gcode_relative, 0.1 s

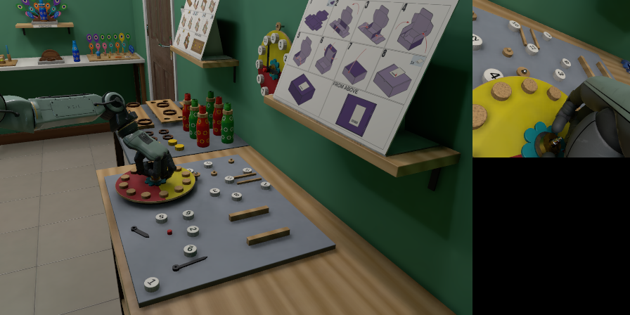R 484 -185 49, -1 0 -100, 22 -98 -1, 17, tips 22 31 128, 23 81 130, 8 53 88, -13 49 78. Base. Camera -303 -932 610, 79 45 -42, 51 -86 2

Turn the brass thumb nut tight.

G91 G1 X0.3 Y-0.6 Z-0.6 A0.0 B0.3 C6.3 S16.8
